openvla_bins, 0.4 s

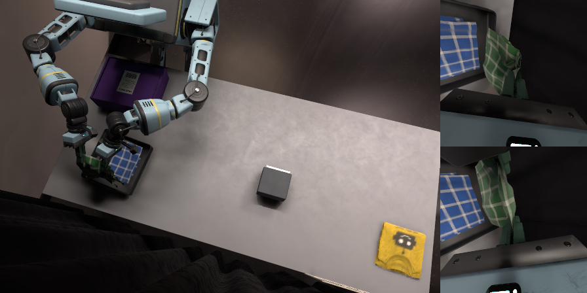R -541 50 1209, -7 90 43, -26 40 -88, 3. L -449 82 1194, -42 77 48, -26 41 -88, 3. Base. Camera 2142, -4 -30 -95

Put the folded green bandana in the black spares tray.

129 130 133 128 128 128 6 128 130 133 128 128 128 0 128 128 128
